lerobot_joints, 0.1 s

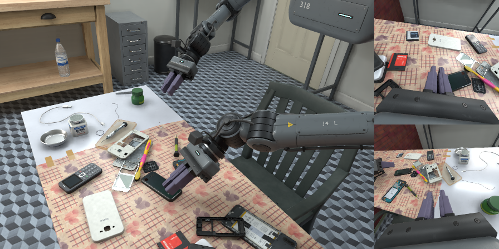R joints -21 56 -12 126 -12 -30 -128, 453 -264 120, 77 29 -57, 35 -94 0, 18. L joints 51 29 -86 85 -3 -51 -95, 636 80 54, 78 -9 -62, -11 -99 0, 7. Torso joints 408. Base. Camera 892 508 579, -47 -68 -56, -84 53 5
{"right_j1.pos": -20.7, "right_j2.pos": 55.8, "right_j3.pos": -11.5, "right_j4.pos": 126.2, "right_j5.pos": -12.4, "right_j6.pos": -30.2, "right_j7.pos": -127.5, "right_grip.pos": 19, "left_j1.pos": 51.3, "left_j2.pos": 28.7, "left_j3.pos": -85.9, "left_j4.pos": 85.2, "left_j5.pos": -3.2, "left_j6.pos": -51.4, "left_j7.pos": -95.2, "left_grip.pos": 8, "t1.pos": 408.3, "forward.pos": 0.0, "left.pos": 0.0, "turn_left.pos": 0.0}

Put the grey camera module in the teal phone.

{"right_j1.pos": -20.7, "right_j2.pos": 55.8, "right_j3.pos": -11.5, "right_j4.pos": 126.2, "right_j5.pos": -12.4, "right_j6.pos": -30.2, "right_j7.pos": -127.5, "right_grip.pos": 19, "left_j1.pos": 50.8, "left_j2.pos": 27.2, "left_j3.pos": -89.0, "left_j4.pos": 89.4, "left_j5.pos": 0.2, "left_j6.pos": -56.4, "left_j7.pos": -96.0, "left_grip.pos": 0, "t1.pos": 408.3, "forward.pos": -0.1, "left.pos": 0.2, "turn_left.pos": 0.0}
